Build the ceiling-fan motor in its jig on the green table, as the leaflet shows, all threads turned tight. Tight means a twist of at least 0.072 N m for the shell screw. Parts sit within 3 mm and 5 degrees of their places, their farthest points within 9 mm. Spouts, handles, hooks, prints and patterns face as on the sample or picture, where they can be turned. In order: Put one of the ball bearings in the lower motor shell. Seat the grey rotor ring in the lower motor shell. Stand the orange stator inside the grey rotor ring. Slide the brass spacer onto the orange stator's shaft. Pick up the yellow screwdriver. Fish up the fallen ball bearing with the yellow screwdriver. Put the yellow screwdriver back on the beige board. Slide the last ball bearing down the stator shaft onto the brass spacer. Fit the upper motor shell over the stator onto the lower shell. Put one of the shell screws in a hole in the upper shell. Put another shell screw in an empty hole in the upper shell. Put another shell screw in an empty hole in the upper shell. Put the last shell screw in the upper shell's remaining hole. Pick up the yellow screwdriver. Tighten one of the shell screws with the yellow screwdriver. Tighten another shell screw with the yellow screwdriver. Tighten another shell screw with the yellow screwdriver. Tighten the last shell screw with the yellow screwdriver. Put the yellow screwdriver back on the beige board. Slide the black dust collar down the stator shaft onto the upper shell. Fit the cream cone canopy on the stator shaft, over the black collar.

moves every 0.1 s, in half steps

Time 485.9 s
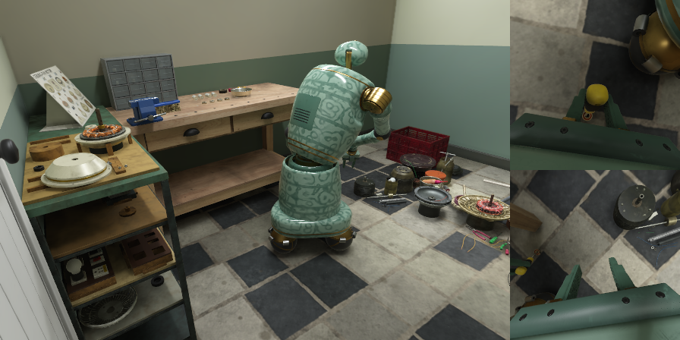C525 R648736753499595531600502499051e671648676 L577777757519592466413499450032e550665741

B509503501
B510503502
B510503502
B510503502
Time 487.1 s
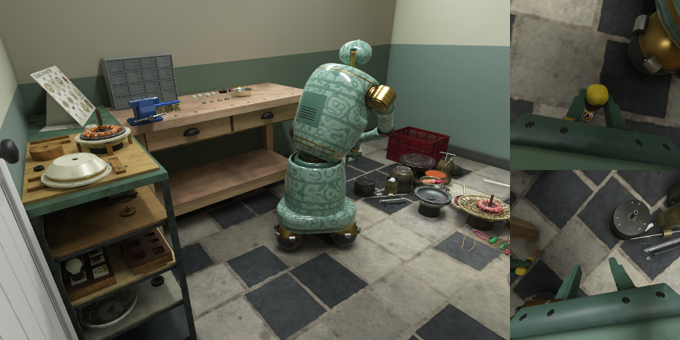C525 R656736764498595531600502501051e680648687 L585777767519592466414499449032e558665751

B508503501
B507502501
B507501501
B506501501
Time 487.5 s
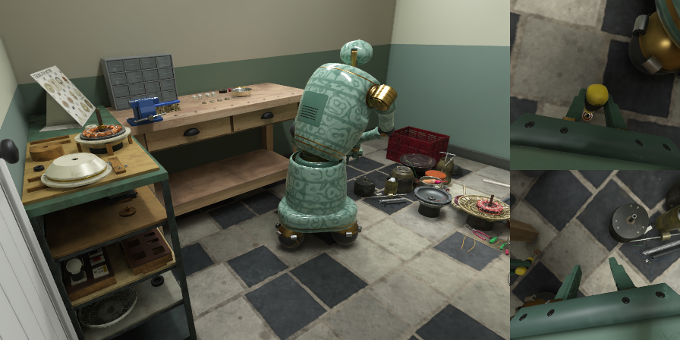C525 R658735767498595531600502501051e682648690 L587777769520592466414499448032e560665753

B505502501
B503502501
B503501501
hold
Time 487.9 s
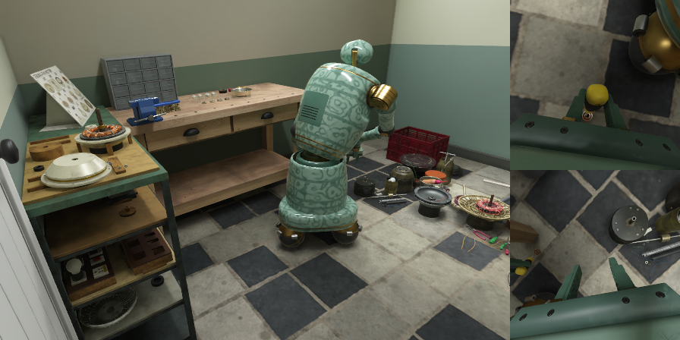C525 R659736768498595531600502501051e683648692 L587777771520592466414499448032e561665754

hold
hold
B501500500
B502501500
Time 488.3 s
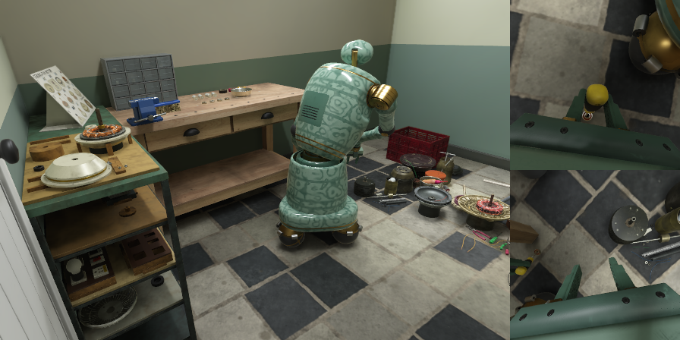C525 R659736768498595531600502501051e683648692 L588777771520592466414499448032e561665755

B503501500
B504501501
B505501501
B505501501
